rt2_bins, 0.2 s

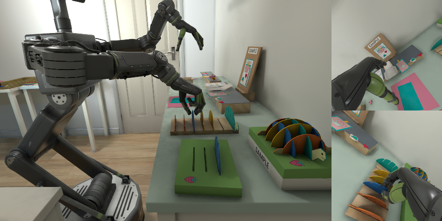R 565 -203 69, 8 0 -100, 100 0 8, 9, tips 15 35 124, 24 59 125, 6 59 125, -10 41 66, -22 39 60. L 575 134 286, 0 0 -100, -100 0 0, 96, tips 15 12 123, 21 -106 124, 4 -106 125, -13 -107 122, -28 -104 102. Camera 525 -885 312, -8 94 -33, 100 7 -7

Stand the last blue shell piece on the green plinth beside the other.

0 128 128 126 128 128 128 231 128 128 128 128 128 128 128 128 128 128 128 128 128 128 128 128 128 128 128 128 128 0 128 128 128 128 128 128 128 128 128 128 128 128 128 128 128
